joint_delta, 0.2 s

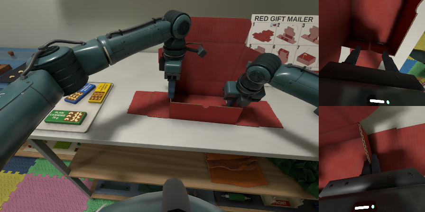R joints 75 48 -75 100 63 -83 53, 545 -233 20, 37 -2 -93, -4 -100 1, 3. L joints 90 4 -79 61 86 -99 -37, 539 -1 85, 0 -1 -100, -100 5 0, 63. Torso joints 241. Base. Head 5 43. Camera 107 8 395, 73 6 -68, 9 -100 0

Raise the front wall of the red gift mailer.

R486486485479489506497501 L488501489501482523501499 T498 B500500500
